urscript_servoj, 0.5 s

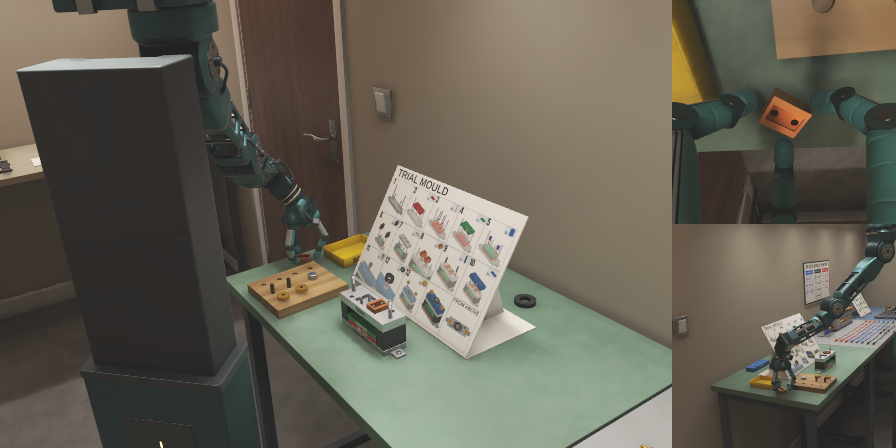R joints -9 42 28 -42 -73 -80, 581 7 25, 0 0 -100, -22 98 0, 50, tips 0 -33 152, 29 16 152, -29 17 153. Torso joints 831. Base. Camera -829 -498 746, 88 26 -39, 25 -97 -7
servoj([-0.1549, 0.7383, 0.4937, -0.7336, -1.2703, -1.3983])
rq_move(169)
set_thumb([0.000, -0.033, 0.152])
set_index([0.029, 0.016, 0.152])
set_middle([-0.029, 0.017, 0.153])
set_torso([0.831])
set_base([0.000, 0.000, 0.0000])

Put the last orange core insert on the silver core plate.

servoj([-0.1553, 0.7503, 0.4591, -0.7393, -1.2534, -1.3811])
rq_move(179)
set_thumb([0.000, -0.030, 0.152])
set_index([0.026, 0.015, 0.152])
set_middle([-0.025, 0.014, 0.153])
